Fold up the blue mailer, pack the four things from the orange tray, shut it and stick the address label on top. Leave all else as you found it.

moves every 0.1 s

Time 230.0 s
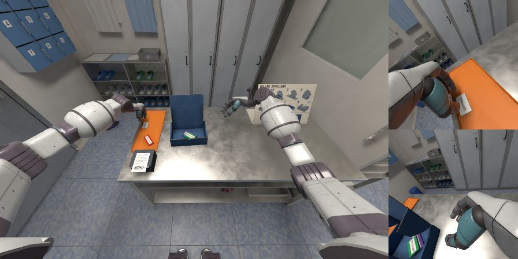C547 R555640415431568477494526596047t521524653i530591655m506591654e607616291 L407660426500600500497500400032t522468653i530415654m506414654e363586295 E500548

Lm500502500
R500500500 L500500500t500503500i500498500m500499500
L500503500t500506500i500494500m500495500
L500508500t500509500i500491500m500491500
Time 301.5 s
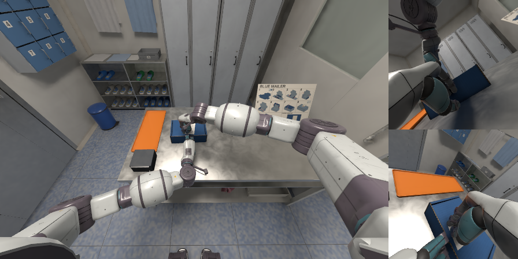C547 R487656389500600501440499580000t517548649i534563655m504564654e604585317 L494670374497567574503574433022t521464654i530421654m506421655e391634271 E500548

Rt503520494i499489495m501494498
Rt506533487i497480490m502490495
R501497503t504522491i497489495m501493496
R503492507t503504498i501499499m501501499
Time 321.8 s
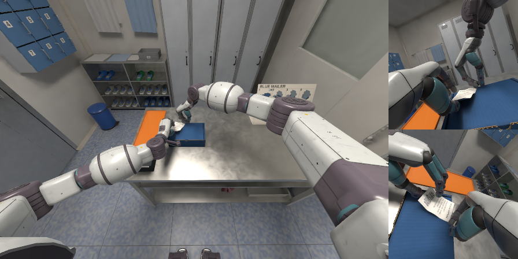C547 R488655411518598490413521545003t521546653i529569654m506570654e581572331 L466652392519579558518556419023t521464654i530421655m506421655e364611275 E500548

L499510501
Ri501511503 Lt500502500
hold
Lt499505501
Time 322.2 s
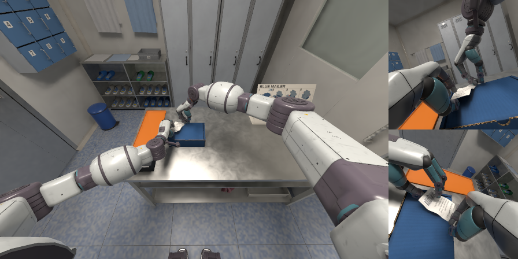C547 R488655412518598490413520545003t521546653i530569655m506570654e581572331 L465654392519579558518555419020t522461652i530421655m506421655e364611274 E500548

L500503502t499506501
L501500501503504502500t499507501
L502497501507508504500
L502497500509509505500t500506502
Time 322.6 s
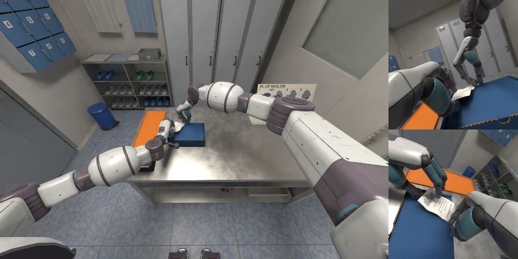C547 R488655411518598490413520545003t521546653i530569654m506570654e581572331 L466653392520577561512560421024t521465653i530421655m506421655e363611273 E500548

Ri500512503 L502497500509510504500t500504501
L502498500509510504500
L501499500509510504500t500501500
Ri501512503 L501501499509510504500t500499500e495498493
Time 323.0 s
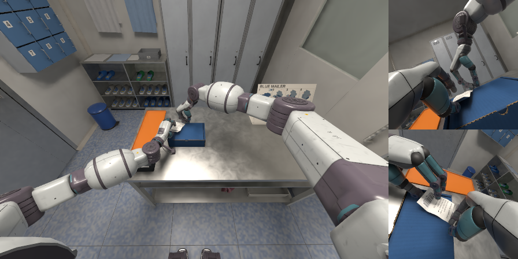C547 R488655411518598490413520545003t521546653i530569654m506570654e581572331 L467651392525570567497570429027t521469654i530421655m506421655e361610270 E500548

L501501499509510504500
L501501498509510504500t500498500
L500502498509510504500t500498500
Ri500512503 L499502499509510504500
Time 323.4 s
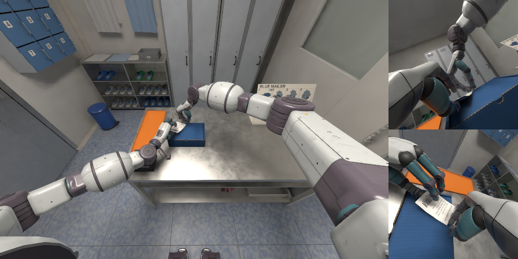C547 R488655412518598490413520545003t521546653i530569655m506570654e581572331 L468651391531562572483578440026t521467654i530421655m506421655e359610267 E500548

L500502499507509503500t501498500
L500502500504506502500t501498499
hold
Lt500499499
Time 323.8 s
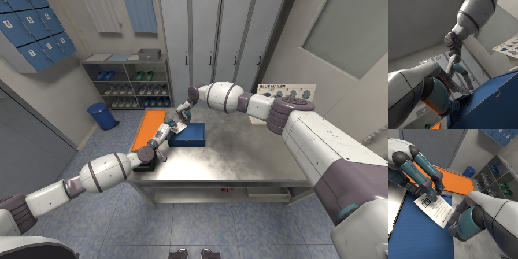C547 R488655411518598490413520545003t521546653i530569655m506570654e581572331 L468651391535558574475582448023t522464653i530421655m506421655e359611265 E500548

hold
hold
hold
hold
L499502502t499501501
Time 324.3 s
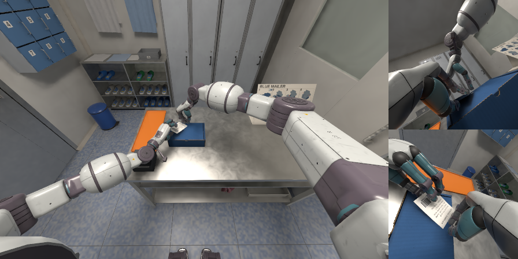C547 R488655411518598490413520545003t521546653i530570655m506570654e581572331 L468651391535558574475582448023t522464653i530421655m506421655e359611265 E500548

hold
hold
hold
hold
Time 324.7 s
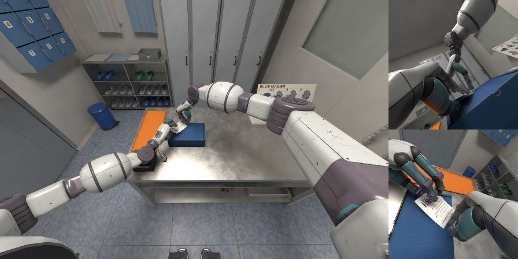C547 R488655411518598490413520545003t521546653i530570655m506570654e581572331 L468651391535558574475582448024t521465654i530421655m506421655e359611265 E500548

R504496501 Lt500498500i500505500m500504500
R509487501501501502500 Li500507500m500505500
R520485499504502506500i501507501e535496491 Li500507500m500506500
R532489495506502510500i500493498e550501483 Li500507500m500506500
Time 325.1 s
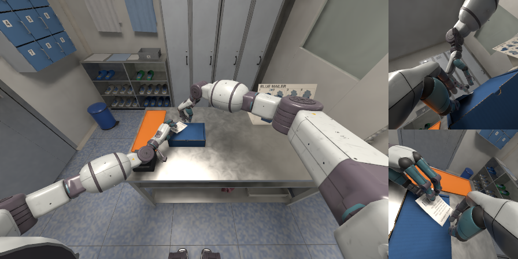C547 R492651411514599493413516547009t521546653i530581657m506570654e589571329 L468651391535558574475582448017t521463654i529427655m506425655e359611264 E500548

R538493492506503512500i500490497e555506476 Li500507500m500506500
R539494492506503512500i499491498e553509473 Li500507500m500506500
R537494493506503512500i500495499e549510471 Li500505499m500506499
R533496493505503511500e543510471 Lt500496499m500501499
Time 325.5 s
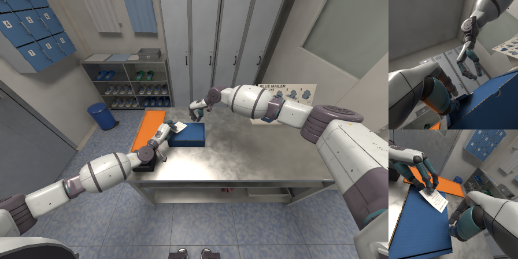C547 R507647408498600503414497551004t521546653i530571655m506570654e610573318 L468651391535558574475582448009t521463654i529435655m506433655e358611264 E500548

R521497496503502508500e526506481 Lt501492498i500504498m500500499
L500499500t501489497i500505498m500500499
L500492499t501490498i500505498e497494502
L501482500501499500500i500504498m500502499e495491504
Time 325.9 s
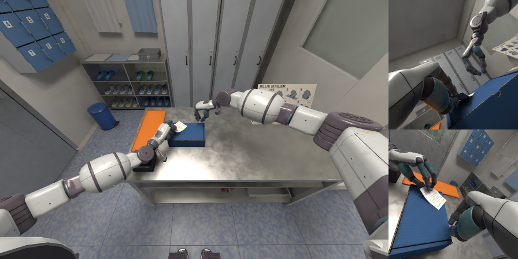C547 R512647407491599506416489552003t521546653i530569655m506570654e617575313 L468650391535558574475582448000t522455652i530439653m506433653e358610265 E500548

R500500500 L506477499501495501500i500505499
L513480496500490501500m500503499
L518483495500486502500t500494498i500506498
L520487495501485503500i499506498m500503500
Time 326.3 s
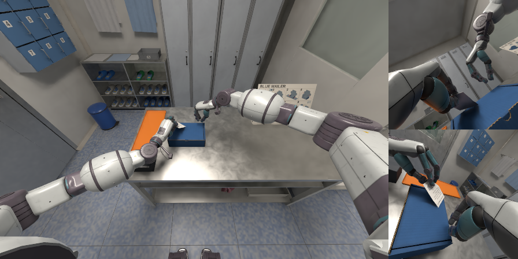C547 R512647407491599506416489553003t521546653i530569655m506570654e617575313 L472641390525557578481582446000t522455652i530439654m506434653e360610268 E500548

L521491496501484503500t500493498
L521493498501484503500e532524515
L523494500500483503500t501492498i500506498e538525517
L525496503500483503500t501491498m500502499e544528517
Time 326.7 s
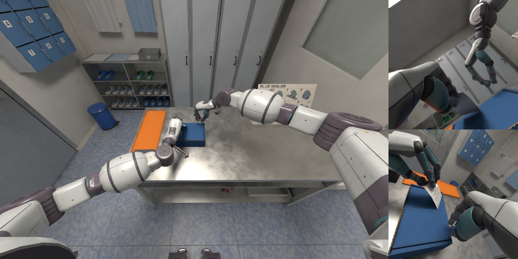C547 R512647407491599505416490553003t521546653i530569655m506570654e617575313 L480637389504557582490582443000t522455652i529440654m506435654e373620273 E500548

L527499505501483503500m500503499e551530517
L525502506501485504500
L517501504500490502500
hold
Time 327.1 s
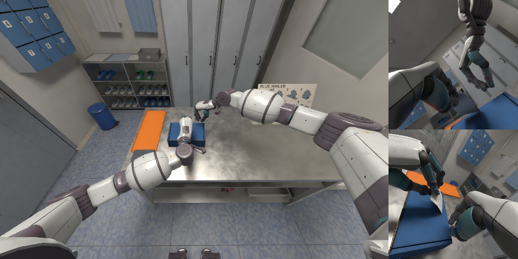C547 R512646407491599506416489553003t521546653i530569655m506570654e617575312 L488637391486557581498582442000t522455653i530440654m505436654e391630278 E500548

hold
hold
hold
hold
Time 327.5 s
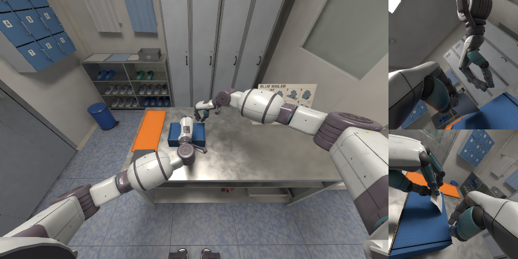C547 R512646407491599506416489553003t521546653i530569655m506570654e617575313 L489637391485557581499582442000t522455653i530440654m505436654e392630279 E500548

L502500500
R502500501
hold
hold
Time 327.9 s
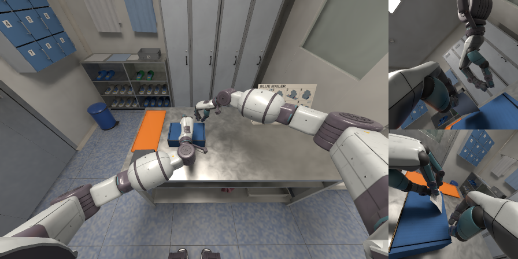C547 R513646407491599506416489552003t521546653i530569655m506570654e617575313 L489637390485557581499582442000t522455653i530440654m505436654e392630279 E500548

hold
R500500500
L501499500500498495500
L502498500500496489500
L503499500500494487500
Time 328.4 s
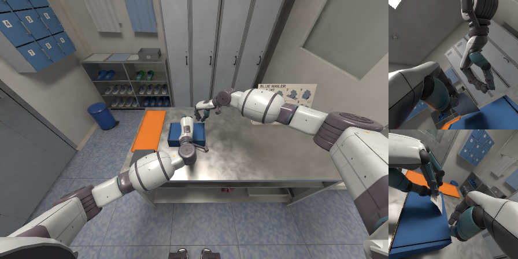C547 R513646407491599506416489553003t521546653i530569655m506570654e617575312 L489636390487558580507581442000t522455653i530440654m505436654e394632277 E500548

L502501500500495488500e513509496
L501501500500497492500
L500500500
hold
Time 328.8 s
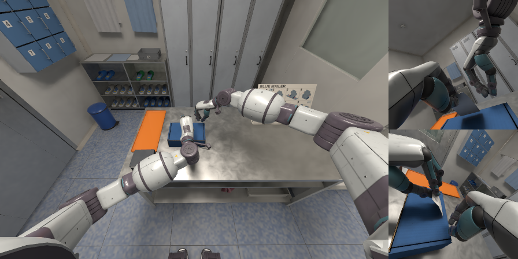C547 R513646407491599506416489553003t521546653i530569655m506570654e617575312 L490636390491560580519579442000t522455653i530440654m505436654e398635276 E500548

hold
hold
hold
L500501500
L499503499
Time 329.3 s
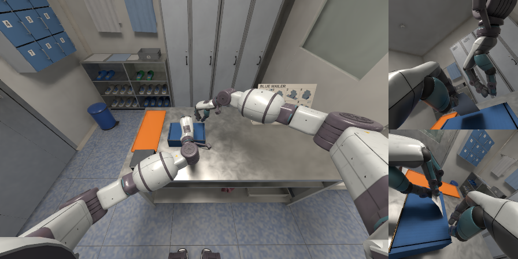C547 R513646407491599506416489553003t521546653i530569655m506570654e617575313 L490637390491560580519580443000t522455653i530440654m505436654e398635276 E500548

L499506499
R497500499 L500509498
R483502497 L501514494
R468503495500499500500 L500517488e499504491
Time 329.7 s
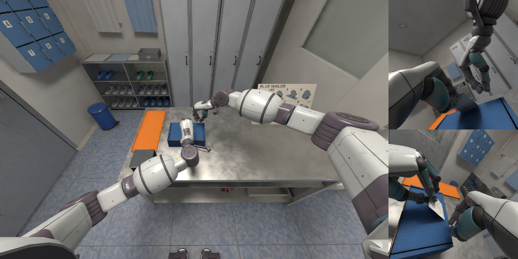C547 R508647406491599505416489552003t521546653i530569655m506570654e615575313 L490642388491560580519580442000t522455653i530440654m505436654e398636274 E500548

R459504494 L499519486e497504490
R458503494 L499517488e498503491
R459505494 L500516490e500503492
R464506494 L500513493e500503494
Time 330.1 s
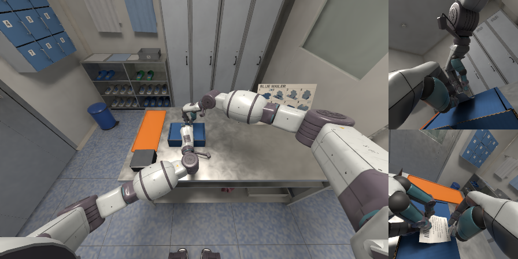C547 R491649404491599505415490552003t521546653i530569655m506570654e606577319 L490649384491560580519580443000t522455653i530440654m505436654e397637271 E500548

R476512496500500500500 L500508496e500502497
R489518498
R496516500
R499512500
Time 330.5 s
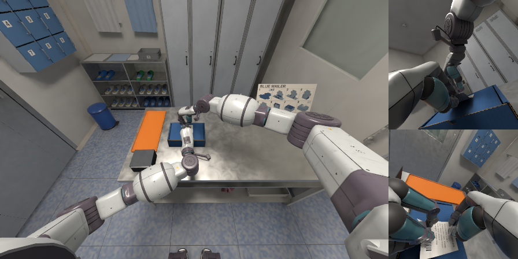C547 R485655404491599505415490552003t521546653i530569655m506570654e600580320 L490650383491560580519580443000t522455653i530440654m505436654e397638269 E500548

R501507500
hold
hold
hold
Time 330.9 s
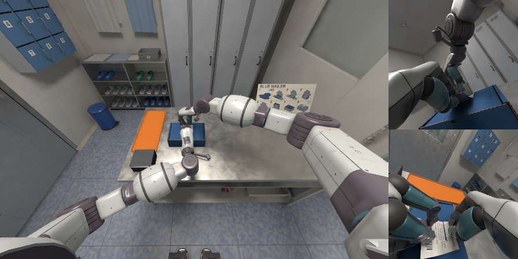C547 R486655404491599505415490552002t522547653i530569655m506570654e600581321 L490650383491560580519580443000t522455653i530440654m505436654e397638270 E500548

Rt500499501
hold
Rt499498501
L499499501
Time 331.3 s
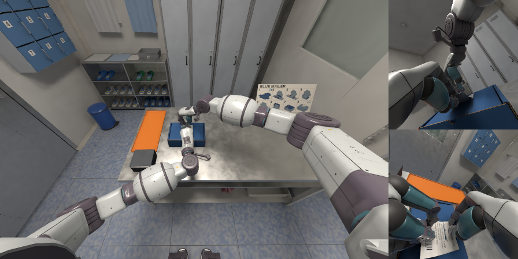C547 R486655404491599505415490552002t522547653i530569655m506570654e600581321 L490650383491560580519580443000t522455653i530440654m505436654e397638270 E500548

R500504500
Rt499497500
hold
hold
Lt500495499i500503499m500501500
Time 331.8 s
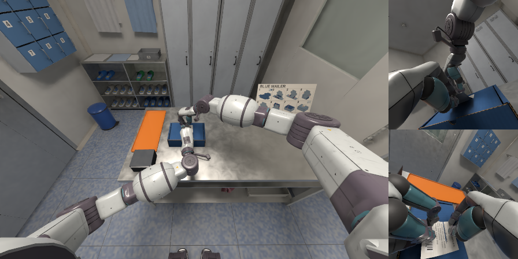C547 R485655404491599505415490552003t521547653i530569655m506570654e600581321 L490650383491560580519580443000t522455653i530440654m505436654e397638270 E500548

R501505500t500497501 Lt499500500i500499500m500501500
Lt500501500m500499500
hold
Lt500500499i500497501m500498500
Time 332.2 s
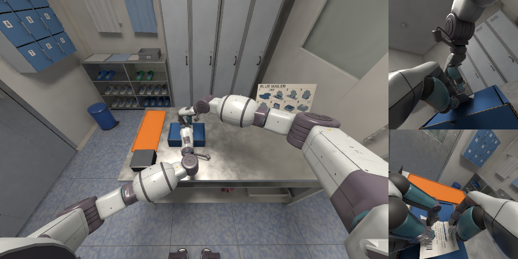C547 R486655404491599505415490552002t521547653i530569655m506570654e600581321 L489650383491560580519580443000t522458653i530441653m505435654e397638270 E500548

Rt500496501 Lt500500499i500495502m500498500
Lt500504500i500491501m500494500
Lt500509500i500484501m500489500
Lt500513500i500482500m500487500
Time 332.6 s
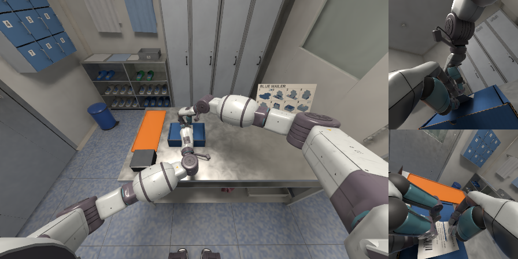C547 R486655404491599505415490552003t521547653i530569655m506570654e600581321 L489650383490560580519580443010t521462653i530433655m505429654e397638270 E500548

L500499500t500512500
L501499496t501509500
L501499491
R501506500t498497501 L501499487
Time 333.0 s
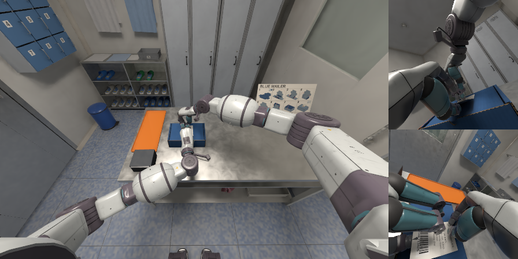C547 R485655404491599505415490552005t524545653i530569655m506570654e600581321 L489650382490559580519580443033t522473653i530420655m505420654e396638269 E500548

L500499486t500501500
Rt495499501 L501499490t499499500
Rt494500500 L501499495t499498500
Rt494500500 Lt499498500
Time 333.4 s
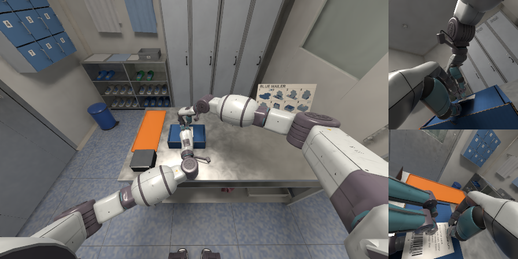C547 R485655404491600505415490552005t524544654i530569655m506570654e600581321 L489649379490559580519580443032t522473653i530419655m505420654e396638267 E500548

Rt493501500 Lt499498500
R501507501501499500500 L500500499499500500500t498498499
R501507502500495501500t493501499 L500500501494500500500t498498499
R501507502499490502500t493501499 L500499503488500500500t498498499e500497507
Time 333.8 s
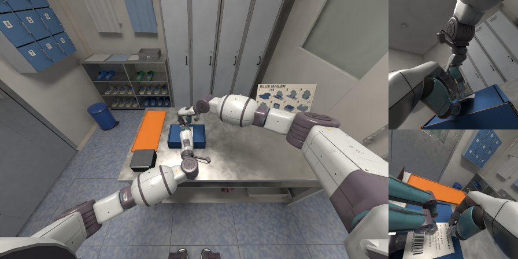C547 R485655403491599504414490549004t523545654i530569655m506570654e599581321 L489650379490562578519578441030t522470653i530419655m505420654e396638267 E500548

R501507502499488503500t493501499 L500498504486500500500
R501506502499488503500t494499499 L500499504485500500500t500499500
R501506501498488503500 L500501505485500500500t501499501
R500505501498487503500 L500500505486500500500t501498501e504495513
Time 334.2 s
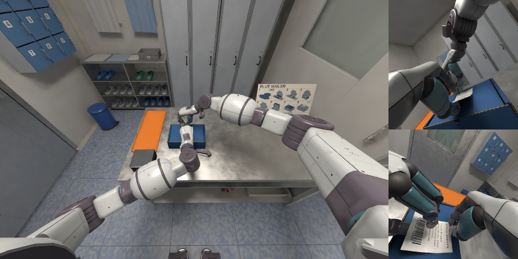C547 R485655403487599500407488534001t520548652i530569655m506570654e596584321 L489650379490577564519564426028t521469653i530419655m505420654e397637271 E500548

R500505501498487503500t496497500 L500500505486500500500t501497501e504494515
R500505501498488503500t497496501 L500501505485500500500t500497500e506495514
R500505500499491502500t498496501 L500501505485500500500t500497500e507496514
R500505500499494501500 L500500505486500500500e508495514
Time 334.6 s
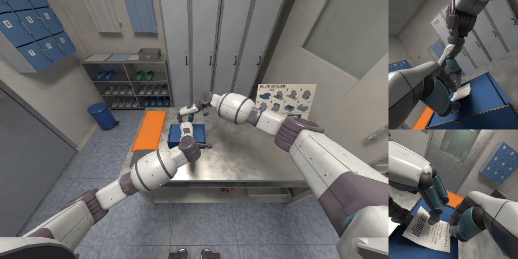C547 R485655403483598495403485519002t519548652i530569655m506570654e592587321 L489650380489588546518548414025t521465653i530419655m505420654e399635277 E500548

Rt499496502 L500502504486499500500e508495514
Rt499495502 L500501505486499500500
Rt500495502 L500502504485500500500
L500501504486500499500
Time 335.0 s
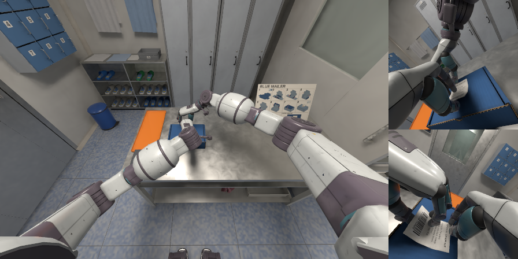C547 R485655403483598494403485516002t519548653i530569655m506570654e590587322 L489652381489596527518529406024t521464653i530419655m505420654e403633283 E500548

Rt501494501 L500501503491500499500
hold
Rt501494501
Rt501494502
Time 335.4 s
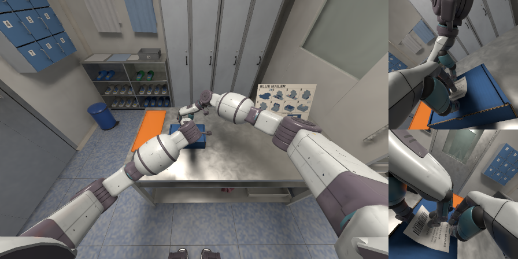C547 R485655403483598494403485516002t520547653i530569655m506570654e590587322 L489652381489598519519521404024t521464653i530419655m505420654e404633285 E500548

Rt502494502
L500500500
Rt502493502 L500500498
L500499496
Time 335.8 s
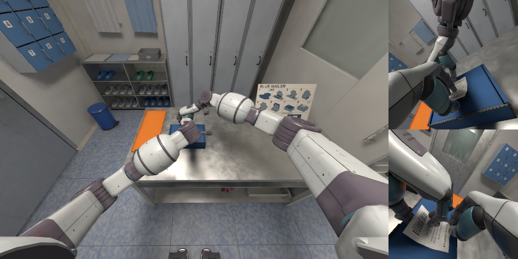C547 R485655403483598494403485516002t521547653i530569655m506570654e590587322 L489652381489598519519521404024t521464653i530419655m505420654e404633285 E500548

Rt502493502 L500499495
L500499495
L500500495
L500501495
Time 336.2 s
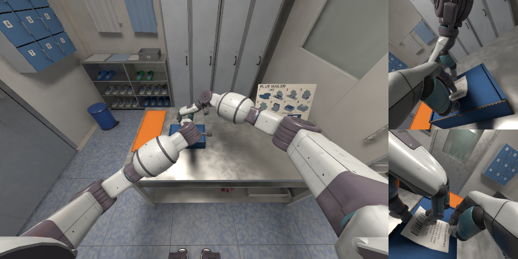C547 R485655403483598494403485516003t521547653i530569655m506570654e590587322 L489651379489597520518521404024t521464653i530419655m505420654e404633284 E500548

Rt502493502 L500501494
L500500494
L500500495
Rt502492501 L500500496
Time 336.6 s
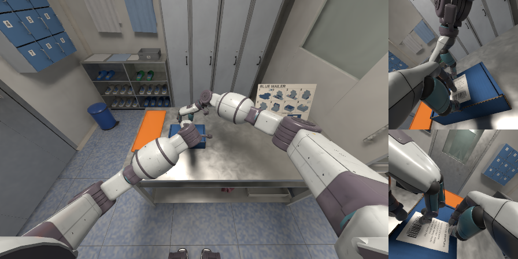C547 R485655403483598494403484516003t521547653i530569655m506570654e590587322 L489651376489597520519521404024t521464653i530419655m505420654e403634282 E500548

L500500495
L500500495e496499500
Rt503492502 L500501497
hold
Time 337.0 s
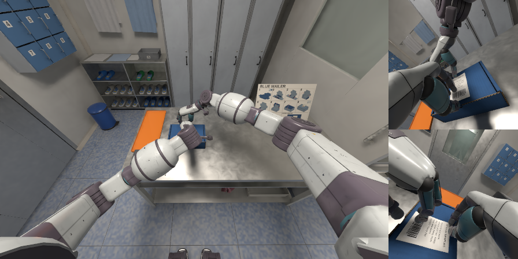C547 R485655403483598494403484516003t521546652i530569655m506570654e590587322 L489651374489597520518521404024t521464653i530419655m505420654e402634282 E500548

hold
hold
hold
hold
hold
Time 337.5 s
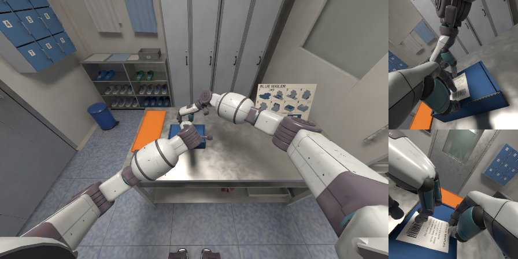C547 R485655403483598494403484516004t522546653i530569655m506570654e590587322 L489651374489597519518521404024t521464653i530419655m505420654e402634282 E500548

Rt501494503 L500501501
hold
hold
L500501500
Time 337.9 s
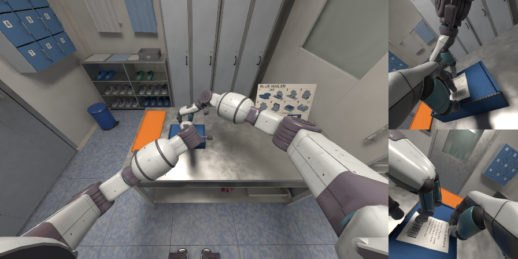C547 R485655403483598494403484516003t522546654i530569655m506570654e590587322 L489651374489597519519521404024t521464653i530419655m505420654e402634282 E500548

R502505499 L497499500501500500500
R503499499500502498500 L487491500503501498500
R503493498500506495500t500492501e511485503 L476486501506502495500
R504492498501510492500e513477504 L469490505511504489500
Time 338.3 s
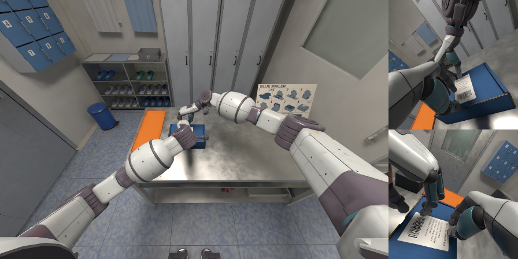C547 R486654402487599494403488520008t523541655i530569655m506570654e592584322 L484648374493597524518525405024t521464653i530419655m505420654e396632278 E500548

R505494498501513490500t499503498 L465499509516506485500
R505498496501514488500t499506498 L463503511519507483500
R505500496501514488500 L465506512519507483500e453489450
R506499498502514488500 L468509512518507483500e464491454
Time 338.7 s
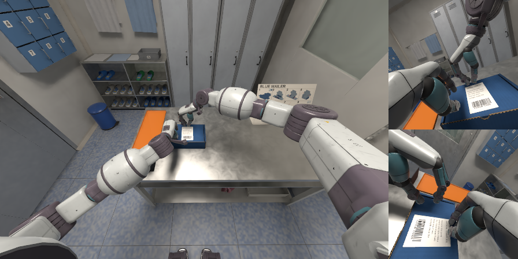C547 R489652402502600497408503539005t522545653i530569655m506570654e596574325 L471647381517587546518543412024t521464653i530419655m505420654e375628261 E500548

R507500499502514489500 L473513510516506485500e478498458
R506502498501513489500t500501500 L484519504510504491500
R505504498501512490500 L494520501
R502507500501507494500 L500513500
